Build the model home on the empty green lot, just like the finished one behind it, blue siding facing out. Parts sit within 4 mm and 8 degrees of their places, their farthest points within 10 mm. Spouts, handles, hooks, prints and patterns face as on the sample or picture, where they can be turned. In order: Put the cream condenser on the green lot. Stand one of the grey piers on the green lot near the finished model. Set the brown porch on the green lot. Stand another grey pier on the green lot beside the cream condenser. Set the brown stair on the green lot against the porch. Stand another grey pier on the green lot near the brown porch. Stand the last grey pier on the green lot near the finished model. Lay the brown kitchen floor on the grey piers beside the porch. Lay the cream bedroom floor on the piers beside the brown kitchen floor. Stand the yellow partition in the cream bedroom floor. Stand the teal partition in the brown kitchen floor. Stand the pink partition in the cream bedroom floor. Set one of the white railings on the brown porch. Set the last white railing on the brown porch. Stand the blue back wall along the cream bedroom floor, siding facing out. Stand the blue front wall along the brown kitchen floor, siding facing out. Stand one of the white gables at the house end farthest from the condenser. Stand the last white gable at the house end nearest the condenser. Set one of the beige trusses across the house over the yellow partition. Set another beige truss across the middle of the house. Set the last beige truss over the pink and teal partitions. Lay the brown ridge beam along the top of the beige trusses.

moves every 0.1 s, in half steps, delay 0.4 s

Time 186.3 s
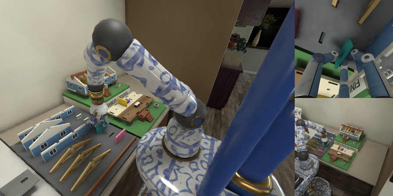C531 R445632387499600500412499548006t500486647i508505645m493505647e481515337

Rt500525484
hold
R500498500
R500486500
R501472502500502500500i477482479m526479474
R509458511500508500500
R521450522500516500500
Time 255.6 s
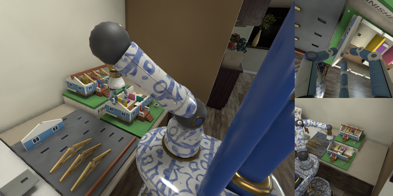C531 R465604409502600498552500586035t500474646i522512646m477514646e480517334

R391494450501436504500e494508490
R392498448501438504500
R394502448501442504500
R393506450501444504500
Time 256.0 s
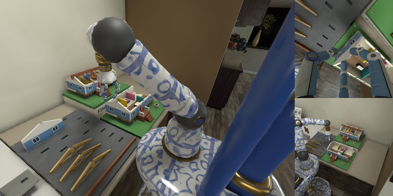C531 R451595402501600499526501597034t500475646i522512647m478513646e483514331

R391508450501444504500
R391512450501444504500e468540510
R393516450501444504500e466546511
R393520450502440507500e462550519
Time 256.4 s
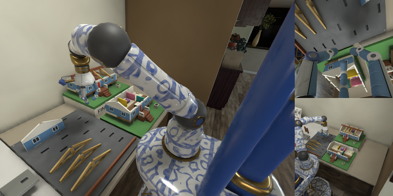C531 R429595391499600500482500598034t500475646i521512647m478513646e480517329

R395524453502440507500
R399532452502442507500
R406540458503448505500
R428546468501462504500
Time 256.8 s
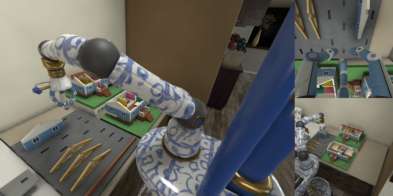C531 R406597380498600500443498582034t500475646i521512647m478513646e474525332

R452544479499480504500
R476528489499492504500
hold
R499502502
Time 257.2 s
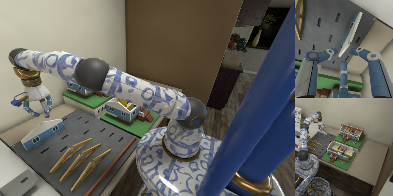C531 R386604370495600501416495554034t500475646i521512647m478513646e466539339

hold
hold
hold
R501514502t500504500i496498500m504498500
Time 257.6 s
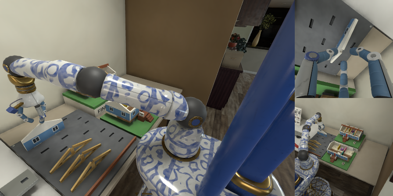C531 R381609368493600501413494548034t500475646i521512647m478513646e463547343

R501528502
R500536500501498498500t500505500i496498500
R500538500t500505500i496497500m504498500
R499534502500500500500t500504500i496497500m504498500
R502524501t500505500i496497500m504498500
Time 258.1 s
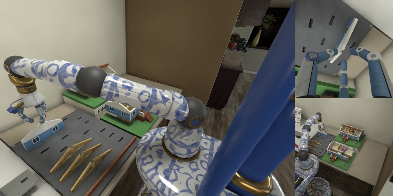C531 R381610369493600500413493549032t500476646i521512647m479512646e463547342

R502512501t500505500i495498500m504498500
R500504500i495498500m504497500
Rt500505500i495497500m504497500
Rt500499500i495497500m504497500
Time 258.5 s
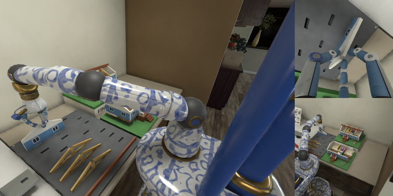C531 R381618369494600501412494548021t500482646i516509647m484510646e462550342

Ri494496499m505497500
Ri493496498m501499499
Ri493496498
Rt500512495i487492491m513492492
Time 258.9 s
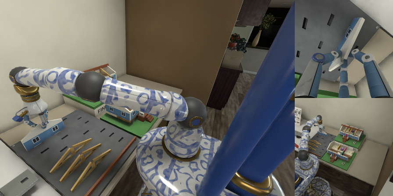C531 R381620369493600500413494548012t500486647i512507647m487508647e462550342

Rt500522488i476485480m525486482
Rt500528482i469481470m531482473
Ri471481472m528483475
Rm527483476
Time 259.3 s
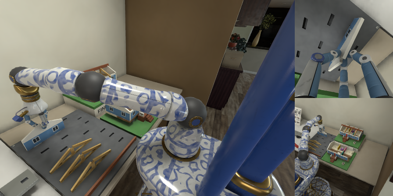C531 R381620369493600500413494548009t500484647i507505648m489506646e462550342

Rt500525484
R500492500
R500480500
R503464503
R512454509
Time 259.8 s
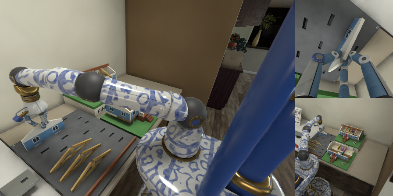C531 R381620369493600500413494548002t500488646i505505646m494505644e462550342

R525444521e511460491
R542434536
R557432551
R567438560
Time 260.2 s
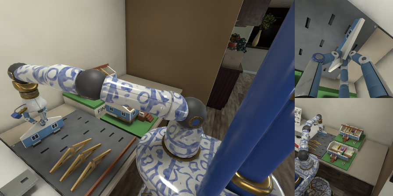C531 R381615369493600500413494548002t500487646i505505646m494505644e462548342

R572446563
R574454564
R577458567501496498500e529452508
R577462569501490498500e528458512
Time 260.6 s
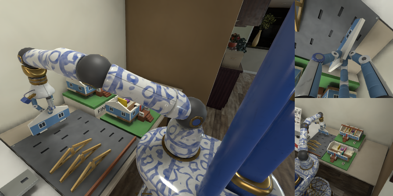C531 R391602378493600500413493548002t500487646i505505646m494505644e466537340

R577464569501484498500e528460518
R581466570503480497500
R581470570503474497500
R578472571503470497500
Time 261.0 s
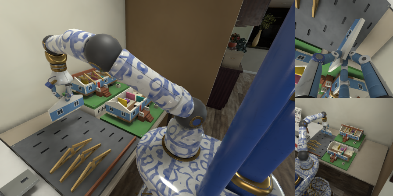C531 R407592391493600500412493546002t500487646i505505646m494505644e474524340

R579474574501466496500
R580476572501464496500
R579478569502464499500e525480536
R579480569502464499500
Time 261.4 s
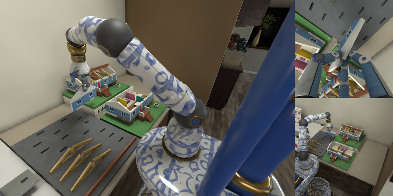C531 R423586406493600500405494531002t500487646i505505646m494505644e480515345

R579480569503462497500
R579484569501462496500
R579486569501462496500
R577486569501462496500e519498543
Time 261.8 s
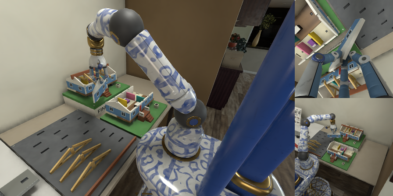C531 R440581421494600500400494505002t500487646i505505646m494505644e487509353

R575488568503464497500e516502542
R571492565503464497500
R572494563501462496500
R571494561501462496500
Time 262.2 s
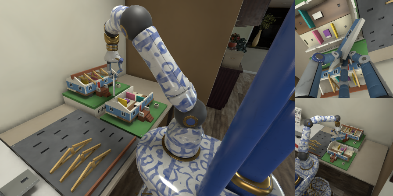C531 R457578436496600499403496477002t500487646i505505646m494505644e493506362

R567498560501462496500
R563500557501464496500
R560502554501464496500e514512539
R557506551501462496500e513514537
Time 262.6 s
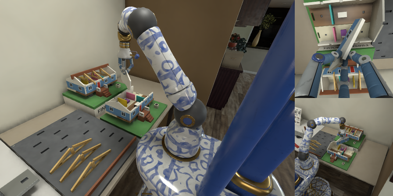C531 R472576450498600499413498451002t500487646i505505646m494505644e497507372

R555510550503462497500e517514538
R559514551501462496500e520516541
R557530549501468498500e516520542
R550554545501476498500
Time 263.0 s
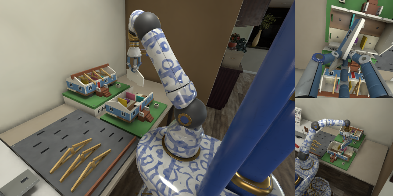C531 R485576462501600500429501430002t500487646i505505646m494505644e501509382

R535578532502484499500
R515592514
R504588501
R501574498
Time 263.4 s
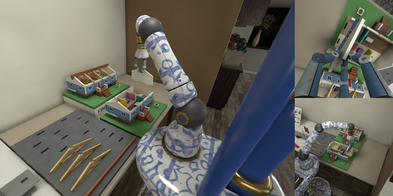C531 R497582473503600501449502414002t500487646i505505646m494505644e505513391

R501548498
R499520498
hold
R500498500
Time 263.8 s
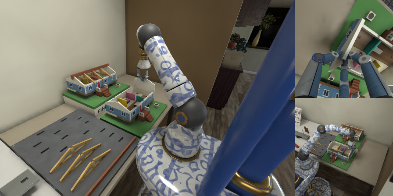C531 R501600476503600501453503412002t500487646i505505646m494505644e504518396

hold
R501500498498500499500
R497500495494500500500
R493502494491502502500
R493504494493502502500
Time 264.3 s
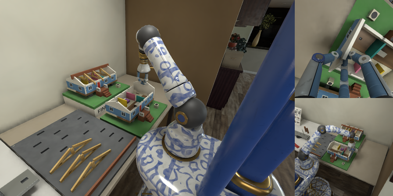C531 R500604476503600502453503412002t500487646i505505646m494505644e503519397

R497506495
R499508498
R500510500
R500512500
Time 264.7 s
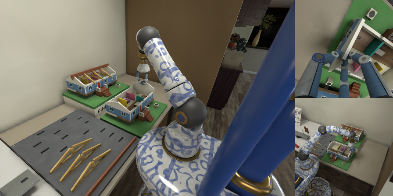C531 R500605475502600498452499412002t500487646i505505646m494505644e504520398

R500510500
R500510500e494506500
R500510500e492508500
R498514499
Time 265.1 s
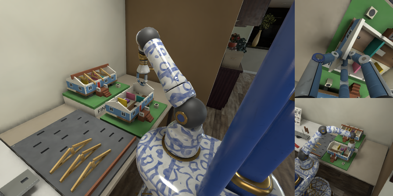C531 R499607474502600497452498412002t500487646i505505646m494505644e504521398

R500516500
R500516500
R500512500
hold
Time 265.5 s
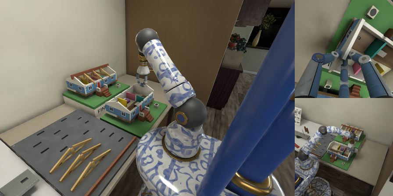C531 R499609474502600497452498412002t500487646i505505645m494505644e503522399

hold
R499506502t500516491i481488486m518489487
R499502502t500503499i496498498m503498498
R500500500t500499500i501500500m499500500
Rt500499500i501500500m499500500
Rt500499499i501500499m499500499
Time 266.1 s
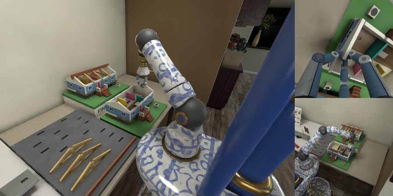C531 R499610474502600497452498412002t500487646i505505645m494505644e502522399

Rt500498499i502501499m498501499
R500498500t500492500i510505500m491504501
R500490500t500487500i517508500m485507502
R499476498t500490501i514506501
R499462498t500497501i508503501m493503502
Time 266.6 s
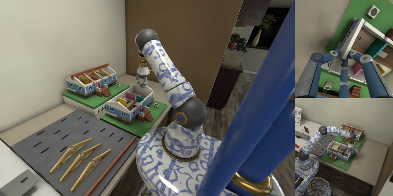C531 R499610474502600497452498412007t500484646i507506646m492506644e502522399

R496448493500502500500m498501501
R492440483500504500500t500502500
R475446456500514500500
R457460428500526500500e481458435
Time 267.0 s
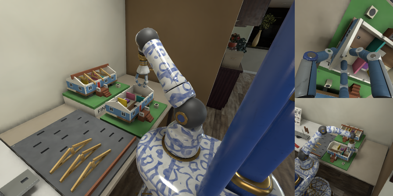C531 R499607474502600497452498412034t500473646i521513646m479512646e503521398

R447474413500534500500e475460425
R444484410498536499500
R446490409499538498500
R446494409501538498500
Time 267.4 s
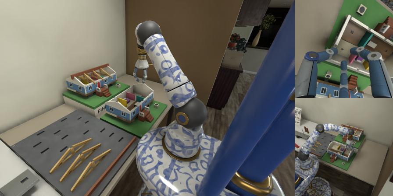C531 R495595467502600497446499416035t500475647i522513647m479512647e503515392

R444498408500536500500
R444500408498534499500e494480432
R444500408498532499500e494484432
R443502406500532500500
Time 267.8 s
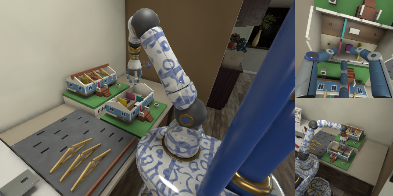C531 R484592448502600497425499433035t500475646i522513647m479512647e500507376

R445504406500532500500
R447508407498532499500
R444510408498532499500e499496444
R444510408500532500500e495500443
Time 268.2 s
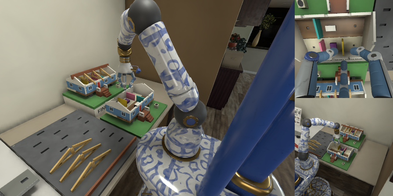C531 R472592428501600497411499454035t500475646i522513647m479512647e499502361

R445512406500530500500e494502445
R444514408500530500500
R444516408500532500500
R446518409500532500500
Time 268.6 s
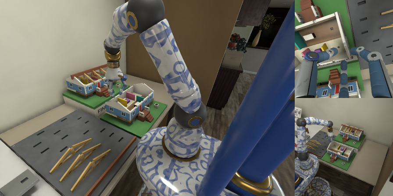C531 R460594409501600497403500476035t500475646i522513647m479513647e500499348

R448522409500532500500e486518446
R446526411499534502500e482524445
R445528412499536502500e481528447
R447532413500536500500e479530447
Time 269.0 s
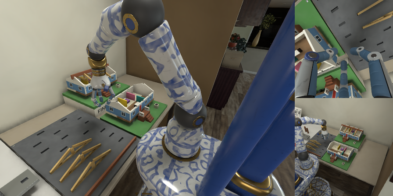C531 R449597389501600498400501499035t500475646i522513647m479513647e498500336

R449538414502534501500e477536448
R450546416501530502500e477540448
R455554423499526502500
R460560433499520502500
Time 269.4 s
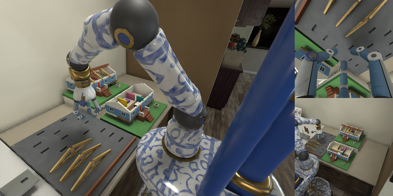C531 R437603370500600499403501524035t500475646i522513647m479513647e495505325

R471560453500512500500
R485552473500506500500
R492530490
hold
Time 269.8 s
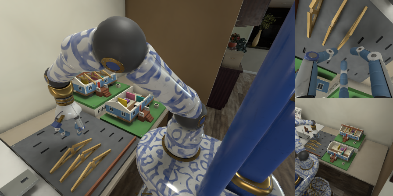C531 R427613352500600500410501544035t500475646i522513647m479513647e489514314

hold
hold
R500510500499500502500t500503500i498499500m503498500
R500522500t500505500i496498500m505497500
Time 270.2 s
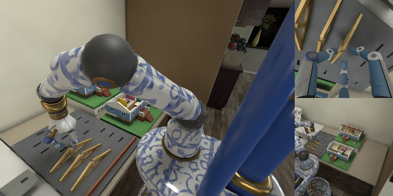C531 R424622347501600500412501548035t500475646i522513647m479513647e485521310

R500528500
R500530500t500505500i496498500m505497500e489516495
R500526500t500505500i496497500m505497500e489516495
R502520501t500505500i496497500m505497500e492510498
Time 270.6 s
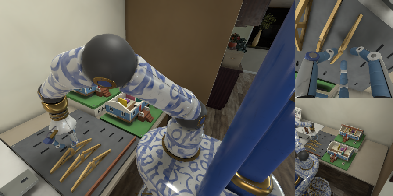C531 R424624347500600499412500548032t500476646i521512647m480512647e485521310

R502510501t500505500i496497500m505497500e496504501
Rt500505500i495498500m505497500e500502500
R500500500t500505500i495498500m505497500
Rt500499500i495498500m501499499
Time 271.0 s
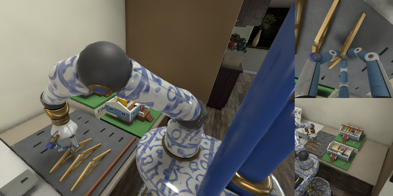C531 R424630346500600500412500548020t500483647i517510647m486508647e483524310

Ri495497500
Rt500499499i494496499
Ri494496499
Ri494496499
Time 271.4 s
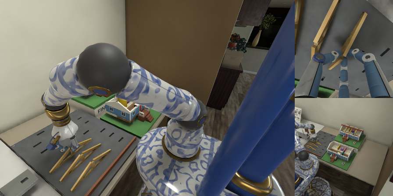C531 R424630347500600500412500548012t500487647i513508647m489507648e482524310

Rt500504498i496497497m504498498
Rt500508497i491494494m509495496
Rt500512494i487492490m513492492
R500498500i487491491
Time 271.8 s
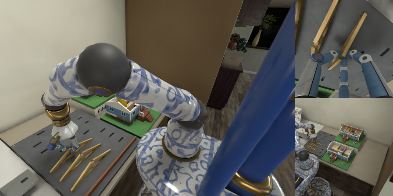C531 R424630346500600499412500548010t500484647i508505648m489506647e482524310

R500486500
R499472502t500511495
R504454507500502500500m509494494
R508442515500508500500
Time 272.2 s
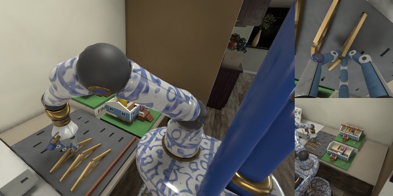C531 R424631347500600499412500548004t500486646i506505646m493505645e482524310

R521426531500518500500
R532416550500530500500e532460513
R544418568498542499500e529462516
R551428578498552499500e523468521
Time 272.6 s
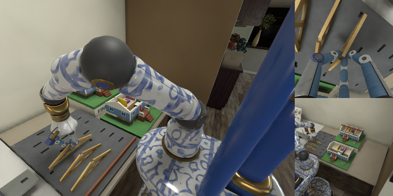C531 R424623348499600499413500549004t500486646i506505646m493505645e484521310

R555438588501554498500e518472524
R558448592501554498500e512480526
R561456595501554498500e504484530
R562462598501554498500e497490532
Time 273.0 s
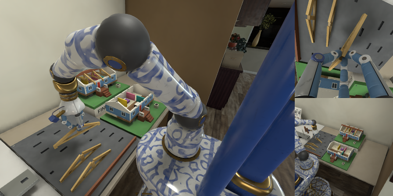C531 R432607359499600499428500569004t500486646i506505646m493505645e491513313

R562468600500554500500e490494537
R564474600500554500500e485500541
R564480600501554498500i489490492e479504546
R563486602501556498500e473510553
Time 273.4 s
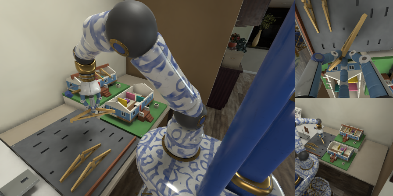C531 R444596379499600499460500592004t500486646i506505646m493505645e494508319

R563492602501558498500e468516558
R563500602501560498500e466522565
R562516598500556500500e466526572
R555532586500546500500
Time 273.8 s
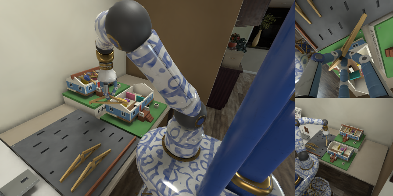C531 R458591400498600499500501600004t500486646i506505646m493505645e491507328

R535546555500528500500
R515552523
R503536505502502499500
hold
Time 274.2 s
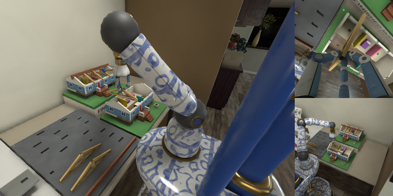C531 R471593421498600498540502591004t500486646i506504646m493505645e484511342

R501500498
Rt500512494m508493495
hold
hold
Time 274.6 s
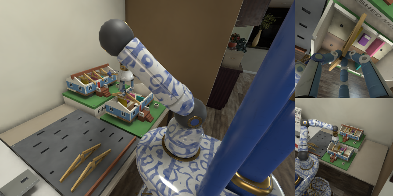C531 R474601427499600498548502588004t500486646i506504646m493505645e481515350

R500502500499500502500
R498504499496500505500
R498504499494502507500
R500504500
